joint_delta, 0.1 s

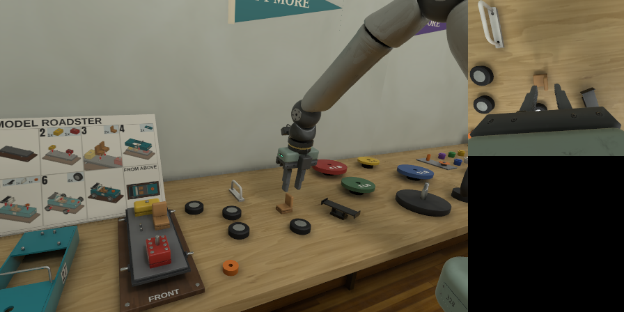R joints 31 28 -14 111 8 36 10, 404 -348 923, 6 -11 -99, -87 -50 0, 34. Torso joints 517. Base. Camera 504 402 1250, 10 -95 -31, -99 -11 3

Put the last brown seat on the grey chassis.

R501504501500501497499500 B500500500
